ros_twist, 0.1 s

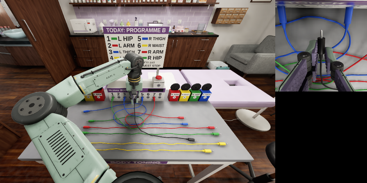R 688 17 83, 2 0 -100, 0 -100 0, 12. Base. Head 0 39. Camera 242 -1 512, 78 0 -63, 0 -100 0

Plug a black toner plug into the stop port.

twist: {linear: {x: 0.060, y: -0.007, z: -0.067}, angular: {x: 0.00, y: 0.00, z: 0.00}}
gripper: {position: 0.000}
cmd_vel: {linear: {x: 0.000, y: 0.000}, angular: {z: 0.00}}
head: {pan: 0.00, tilt: 0.00}
